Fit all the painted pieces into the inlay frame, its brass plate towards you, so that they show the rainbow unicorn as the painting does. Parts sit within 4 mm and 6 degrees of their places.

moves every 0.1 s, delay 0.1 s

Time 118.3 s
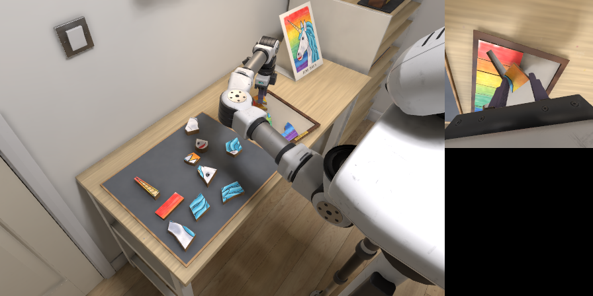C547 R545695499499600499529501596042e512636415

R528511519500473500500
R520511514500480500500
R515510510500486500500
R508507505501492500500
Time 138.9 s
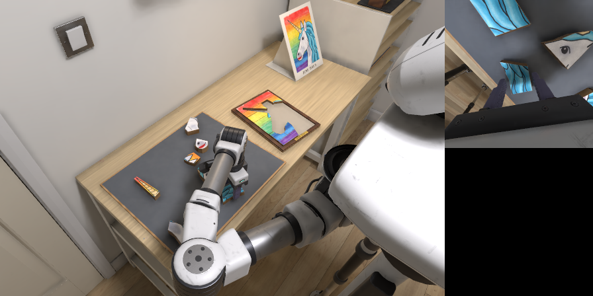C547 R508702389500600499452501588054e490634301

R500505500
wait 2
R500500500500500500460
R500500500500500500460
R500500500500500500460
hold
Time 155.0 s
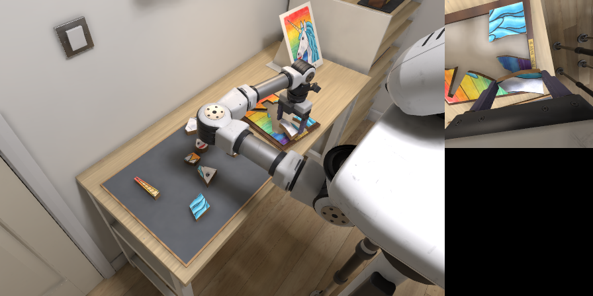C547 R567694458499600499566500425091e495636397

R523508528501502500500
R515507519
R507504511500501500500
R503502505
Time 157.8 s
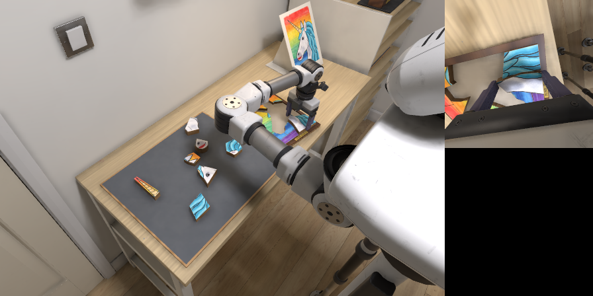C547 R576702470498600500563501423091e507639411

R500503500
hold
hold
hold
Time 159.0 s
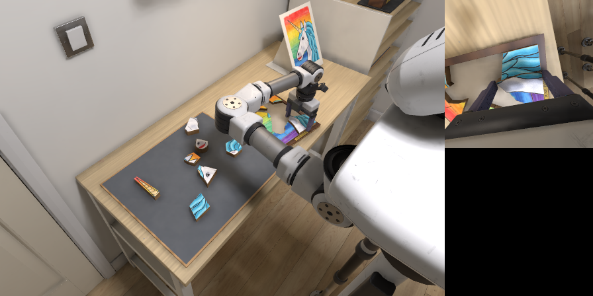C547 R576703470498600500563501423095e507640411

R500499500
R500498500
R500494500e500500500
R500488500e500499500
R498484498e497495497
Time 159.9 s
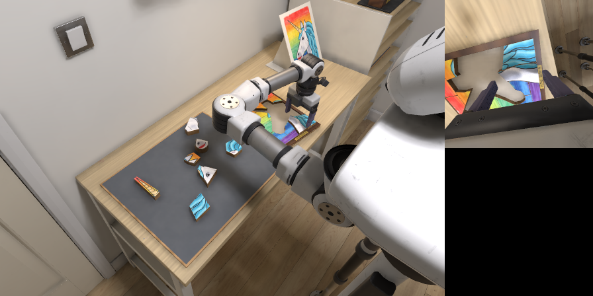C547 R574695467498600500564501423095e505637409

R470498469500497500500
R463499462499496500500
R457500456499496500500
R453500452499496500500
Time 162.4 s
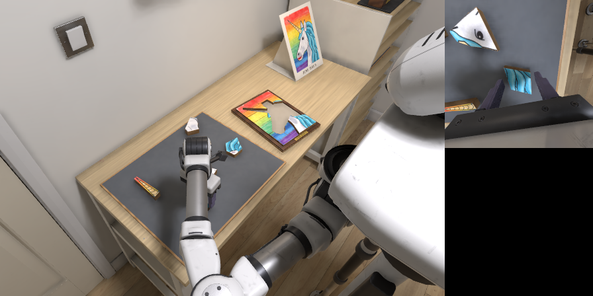C547 R485698378500600499583499444064e498643288

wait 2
R500501500
R500502500
R500504500
R500506500
R500508500
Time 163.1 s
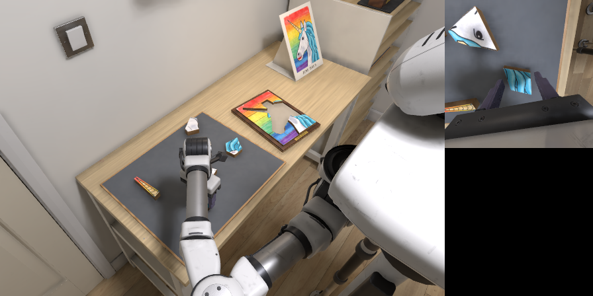C547 R485699378500600499583499444064e498643288

R500509500
R500508500
R500507500
R500504500
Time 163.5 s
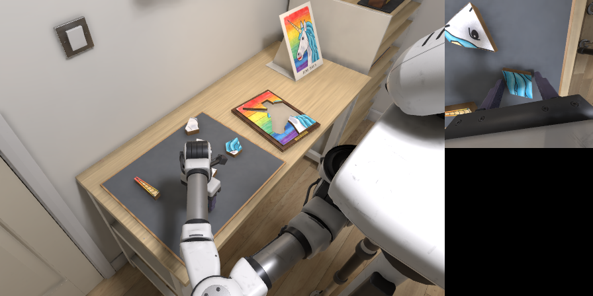C547 R485702378500600499583499444064e498645288

R500502500
R500501500
R500501500500500500460
R500500500500500500460
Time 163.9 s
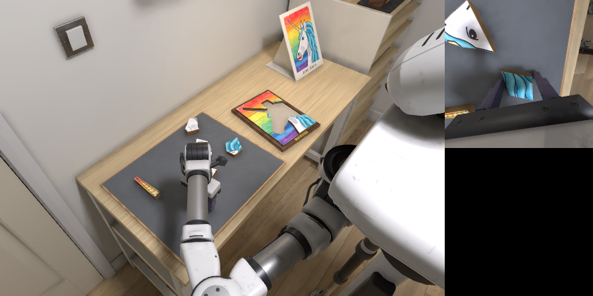C547 R485704378500600499583499444064e498645288

R500500500500500500460
hold
R500500500500500500460
R500500500500500500490
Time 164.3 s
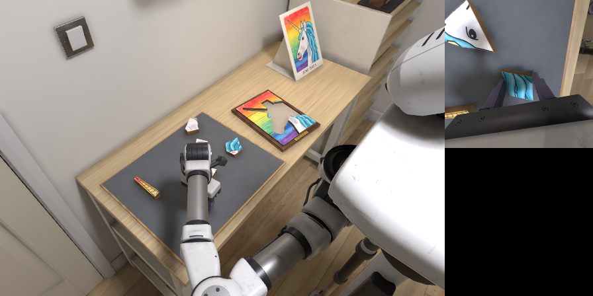C547 R485704378500600499583499444054e498645288

R500500500500500500490
R500500500500500500490
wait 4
R500498500
R500495500
R500488500
R501482501
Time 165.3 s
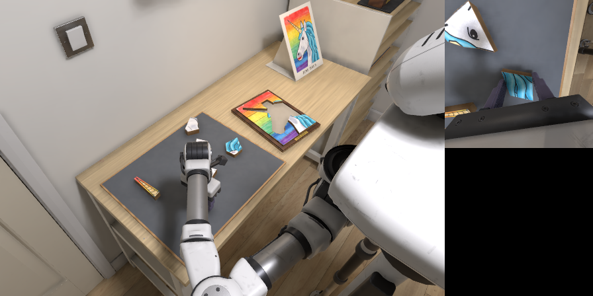C547 R485702378500600499583499444054e498645288

R503480504500498500500
R507481508500497500500
R513487516500494500500e489496516
R519493525500491500500
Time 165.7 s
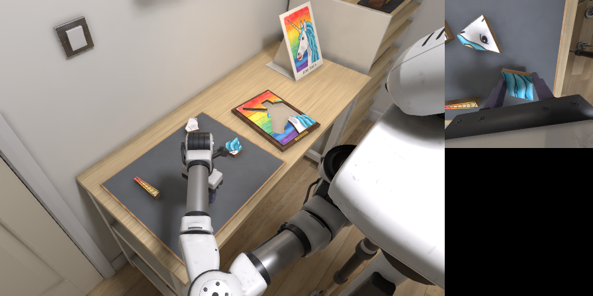C547 R487695380500600499585500447054e497641289

R527498536500487500500
R533500544500484500500
R539500552500482500500
R543500556501480499500
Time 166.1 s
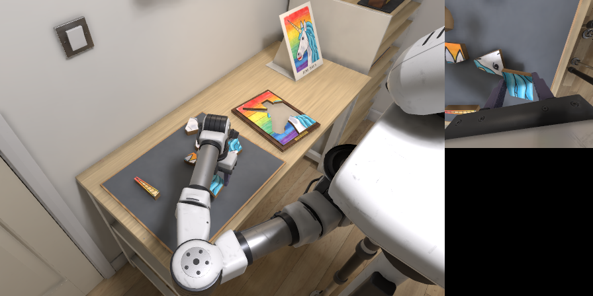C547 R499694396500600498593500464054e489639303

R544500558501479500500
R545500558501479500500e484495577
R545500559501479500500e491497581
R545500559501478499500e499497581
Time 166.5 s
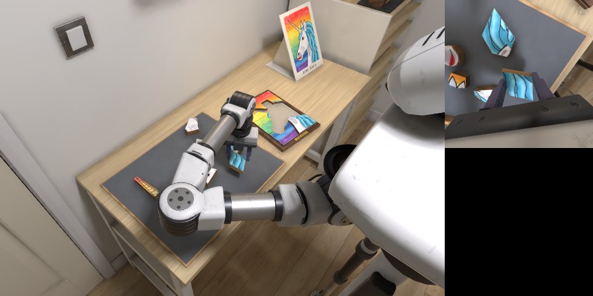C547 R517694419499600499600501492054e479635333

R544500559500478500500e506496581
R544500559500479500500
R544500559501479500500
R544500559501478500500
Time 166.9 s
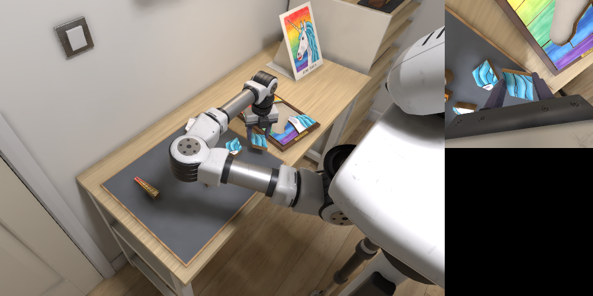C547 R536694443499600498597501522054e481634366

R544500559501478500500
R544500559501479500500
R542501557501480500500
R540503554501480500500
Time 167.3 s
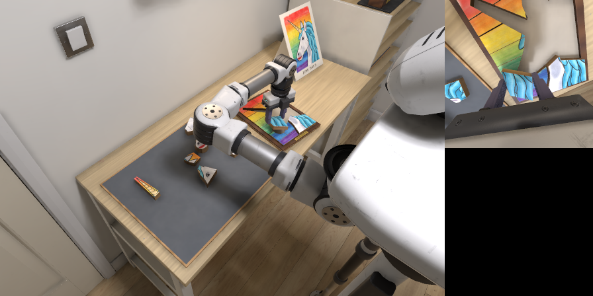C547 R554694467499600499586501550054e494632394

R534505547501482500500e538508543
R528506540501485500500e534508534
R520506530501489500500
R514506521501493500500
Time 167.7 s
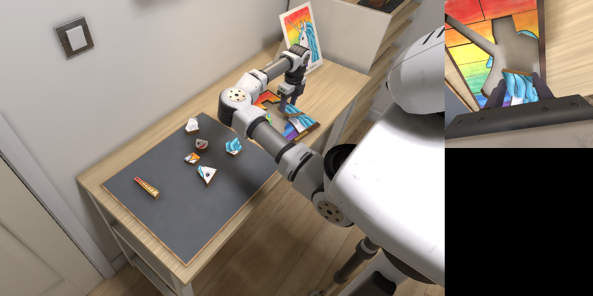C547 R568696485499600500572501569054e509634413

R507504512500496500500
R502503506500498500500
hold
hold
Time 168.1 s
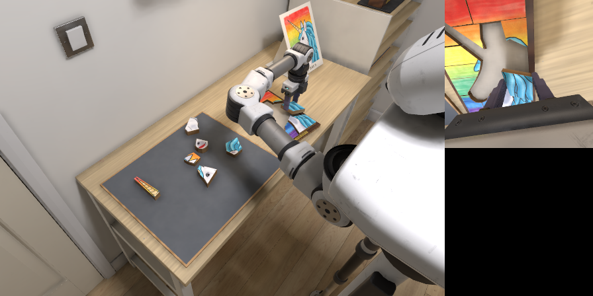C547 R571697490499600500569501573054e515635418

hold
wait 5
R500501500499500501500
R500502500
R500503500
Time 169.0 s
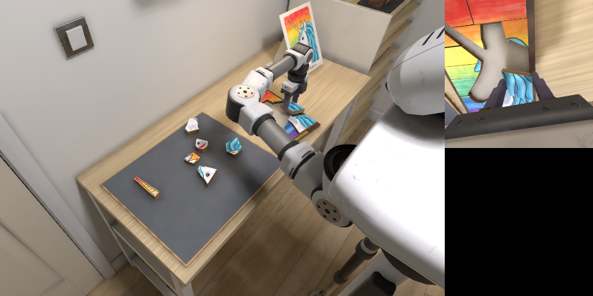C547 R571697490498600499569502573054e515635418

R500504500
R500505499
R500505499
R499505499501500499500
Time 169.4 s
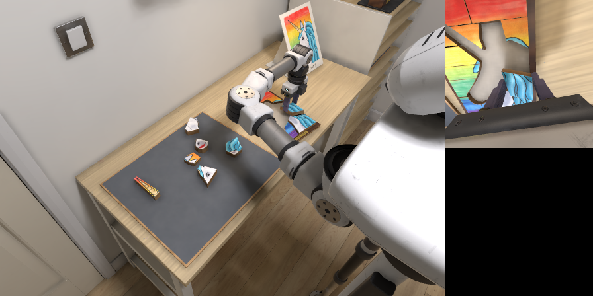C547 R571699489498600499569502573054e516636418

R499504499
R499504500
R500505500
R501505500
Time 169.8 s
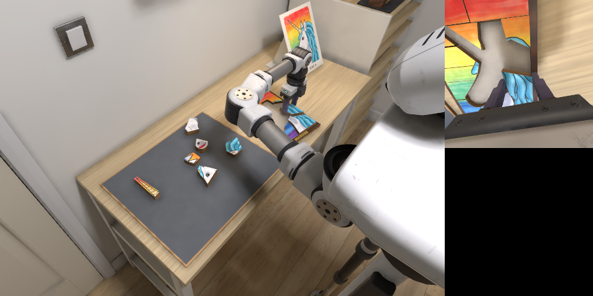C547 R571701489499600500569501573054e515637417

R502504498
R503503497
R502503497
R501502499
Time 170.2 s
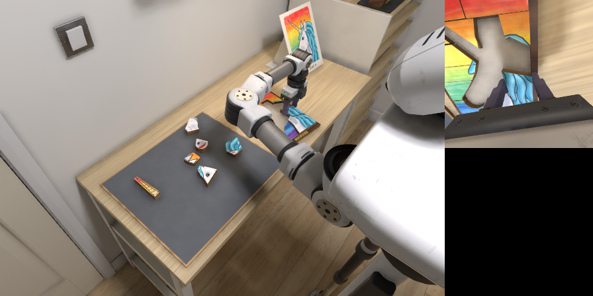C547 R571703488499600500569501573054e515638417

hold
hold
hold
R500500500
hold
hold
R500500500500500500514
R500500500500500500504
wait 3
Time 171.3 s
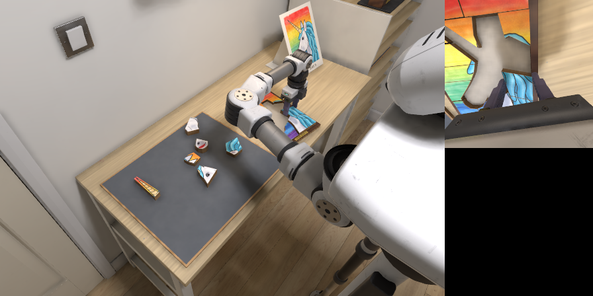C547 R572703488499600500569501573054e515638417

hold
hold
R500498500
R500494500
R500488500
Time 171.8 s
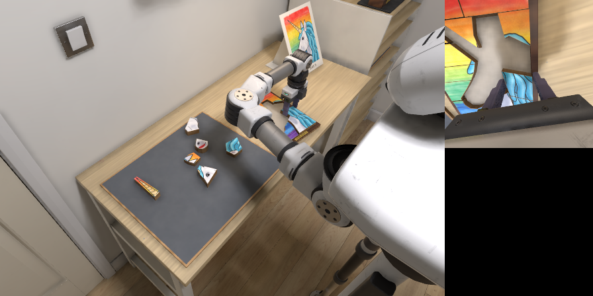C547 R572703488499600500569501573058e515638417

R498484498500501500500
R495482496500502500500
R489484493500504500495
R482490488500507500500
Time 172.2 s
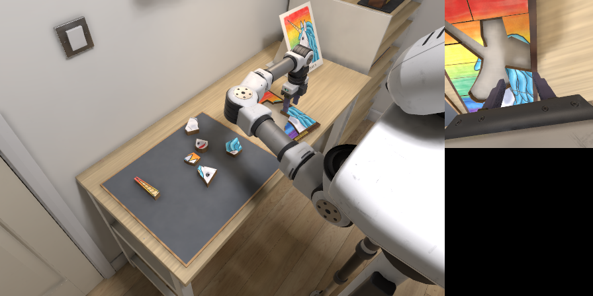C547 R571697488499600500570501572058e514635416

R472496482500512500500
R463498475500516500505
R454499470499519500500
R448500465499522500500
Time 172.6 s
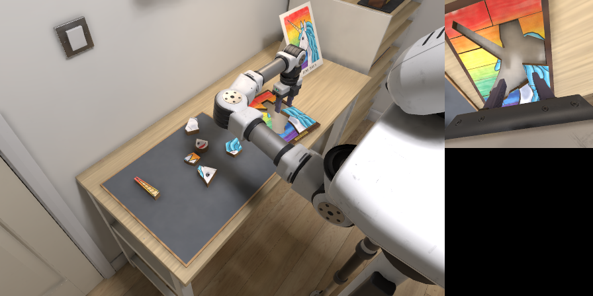C547 R560694481499600500580501560053e504633408

R444500462499523500500
R442500461500524500500
R441500461500525500500e470504444
R441500461499525500500e474507443
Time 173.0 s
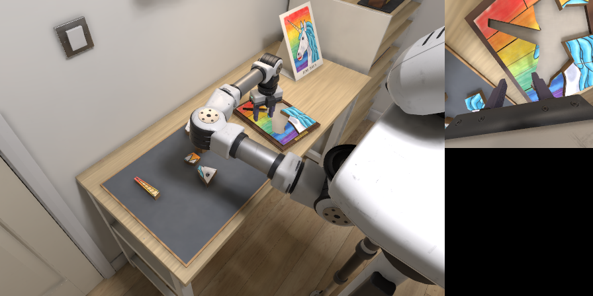C547 R538694466499600500595501532053e490633388

R441500460499525500500
R441500461500525500500
R441500460500525500500
R442500461499525500500
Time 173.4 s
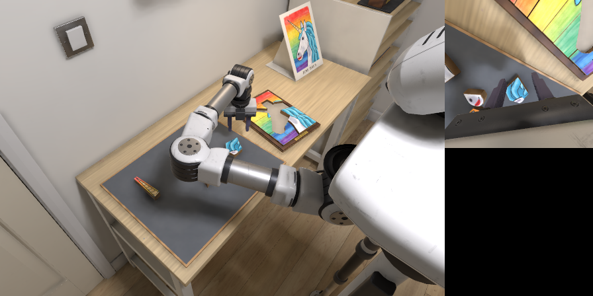C547 R513694450499600500600501497053e481636364

R444501462499524500500
R446503464499523501500
R451505467500521501500
R459506472500518500500
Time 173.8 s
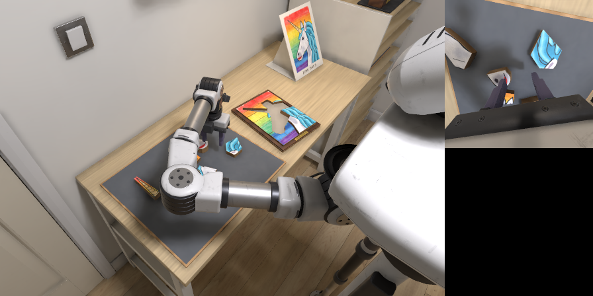C547 R490695434500600499593500464053e478637344

R469507479500513500500
R478506485499509500500
R486505491499506501500
R493502496
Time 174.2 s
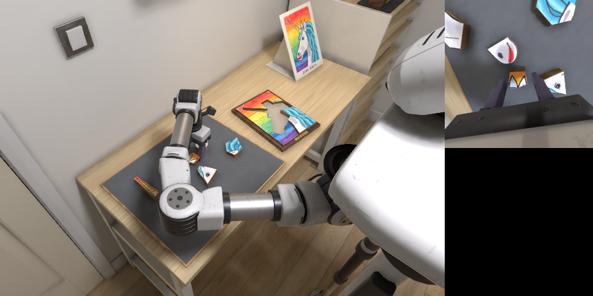C547 R476697425500600499584500446053e479638334

R497501499500501500500
hold
hold
hold
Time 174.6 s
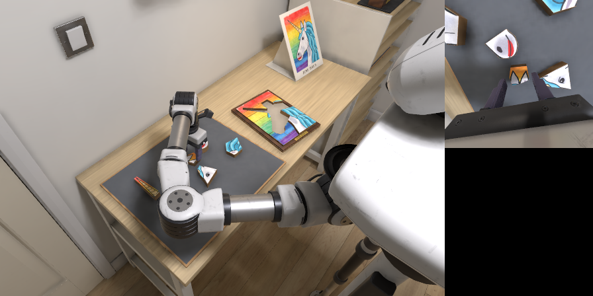C547 R474698424500600499582500443053e479639333

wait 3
R500501500
R500504500
R500506500
R500508500
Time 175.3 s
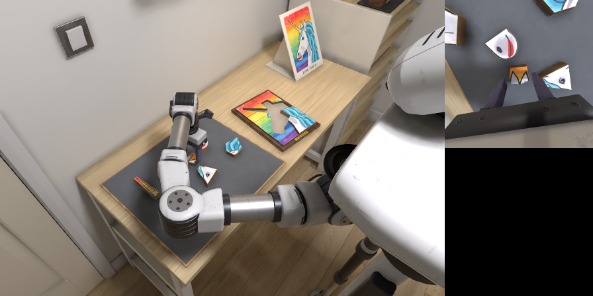C547 R474699424500600499582500443053e479639333

R500508500
R500508500
R500507500
hold
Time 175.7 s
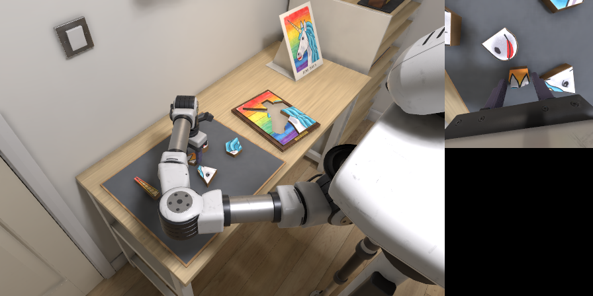C547 R474702424500600499582500443053e479640333

R500502500
hold
R500501500500500500460
R500500500500500500460
R500500500500500500460
hold
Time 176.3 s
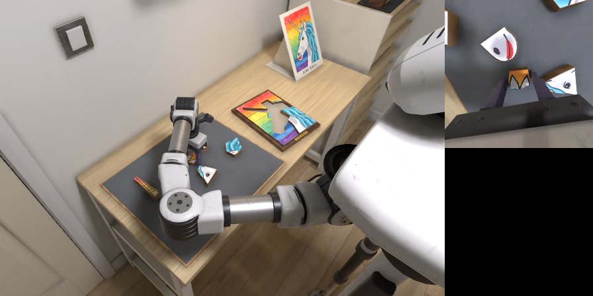C547 R474703424500600499582500443052e479641333

R500500500500500500490
R500500500500500500490
R500500500500500500490
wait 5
R500498500
R500495500
R500489500
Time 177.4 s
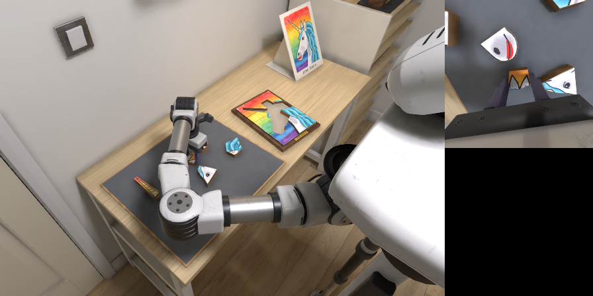C547 R474703424500600499582500443043e479641333

R501484500e500497501
R503481503500498500500e500494502
R507483507500496500500
R514488514500492500500
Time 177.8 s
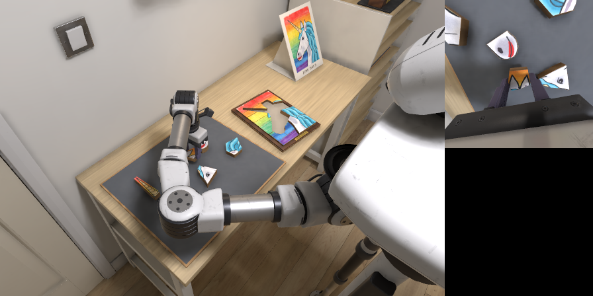C547 R475696425500600499583500445043e479639333

R521493521500489500500
R530497530500484500500
R537499538500480500500
R544500544500477500500
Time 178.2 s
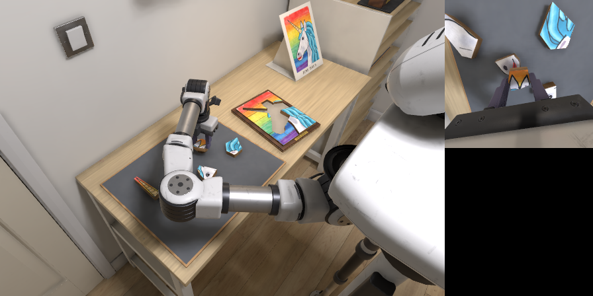C547 R485694434499600499592500461043e478636341

R548500548500474500500
R550500550501473500500e509499558
R551500551501472500500e513501559
R551501551501472500500
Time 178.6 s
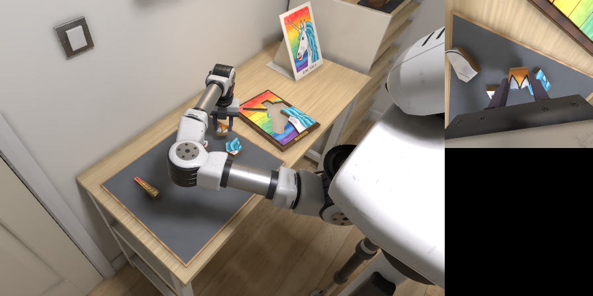C547 R505694454499600499600501496043e480635363

R551501551500472500500
R551500551500473500500
R550500551501473500500
R548502549501473500500
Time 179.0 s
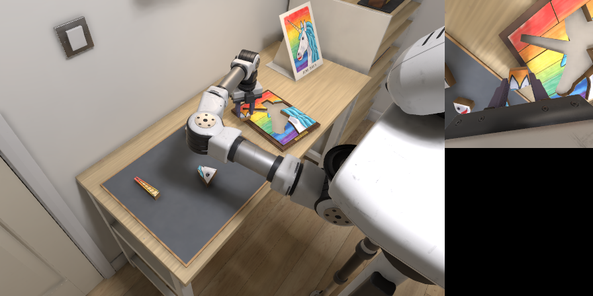C547 R526694475499600499594501535043e489634388

R546504547501474500500
R540507541501478500500
R533509534501482500500
R524509525501486500500
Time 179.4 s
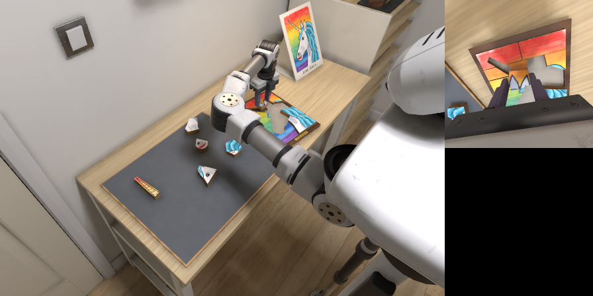C547 R544696493499600500577501564043e504635408

R517508517500490500500
R509505509500495500500
R503502504500498500500
R500500502
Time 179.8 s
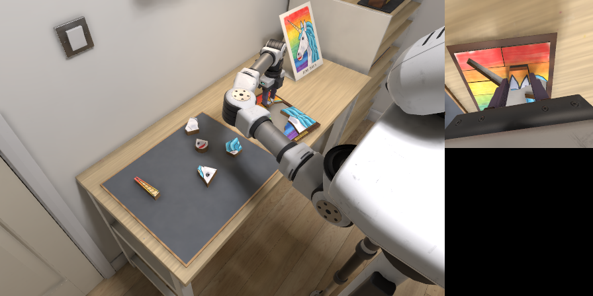C547 R550698499499600500569501573043e513637416

hold
R500500500
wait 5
R500501500499500501500
R500502500
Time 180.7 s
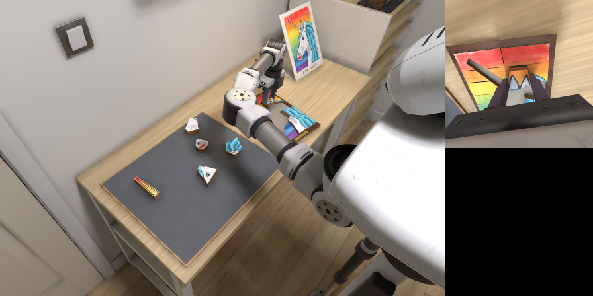C547 R550698499499600500568501573043e513637416

R500502500
R500503499
R500504499
R500505500501500499500
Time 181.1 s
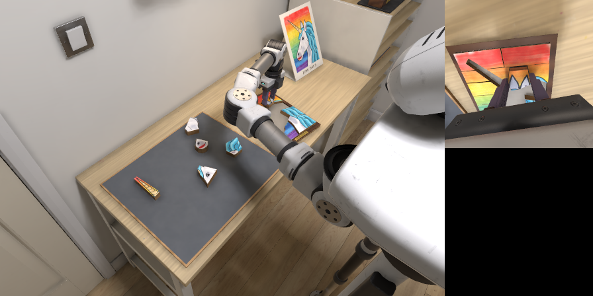C547 R550699499498600499568502573043e513637416

R499505501502500499500
R499505501
R499505500
R500504500
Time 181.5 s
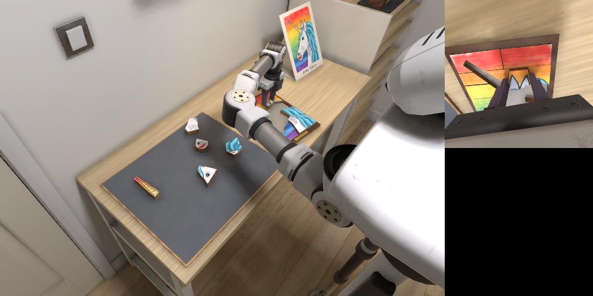C547 R550701499499600501568500573043e512638416

R500503500
hold
hold
R500500500
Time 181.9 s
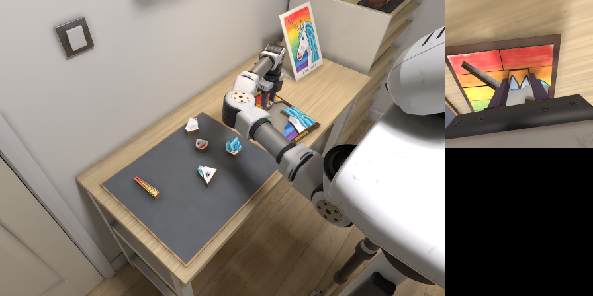C547 R550702499499600501568500573043e512639416

hold
hold
R500500500500500500514
R500500500500500500504
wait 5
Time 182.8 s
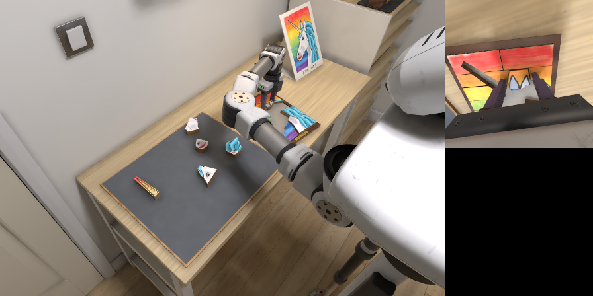C547 R550702499499600501568500573047e512639416

hold
R500499500
R500498500
R500494500
R500490500
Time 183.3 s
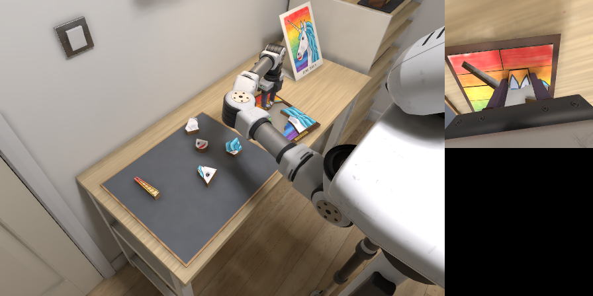C547 R550702499499600501568500573047e512639416

R499486498500501500500
R497484496500503500500
R494486491500506500526
R491490485500511500500
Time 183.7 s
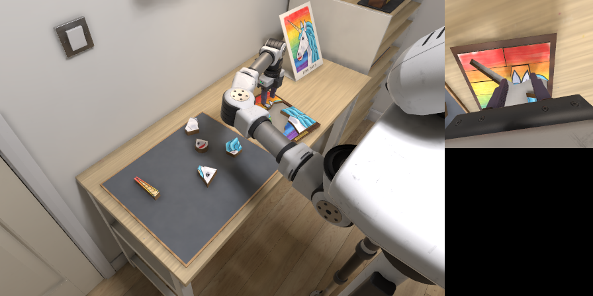C547 R549696498499600501570500571047e512636415

R486495477500517500500e478501480
R481498469500523500500
R476500461500528500500
R472499456500532500500
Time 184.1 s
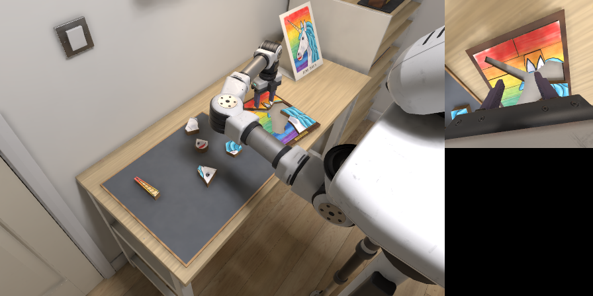C547 R543694488499600501587500550071e503635407

R470499452499535500500
R469500450499537501500
R469500449499537500500
R468500448499537500500
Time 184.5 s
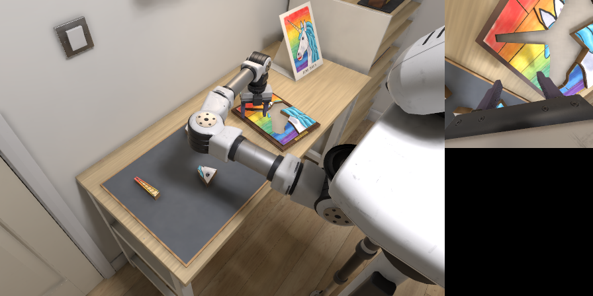C547 R530694468499600501600501503073e490635389

R469501450499536500500
R471503453499535500500
R474505458499531500500
R478507465499526500500
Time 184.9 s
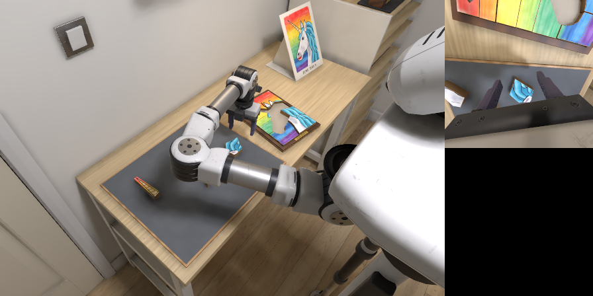C547 R518695448499600500589501454073e481635367

R483507473499519500500
R488506481499514500500
R493504488500509500500
R496503494
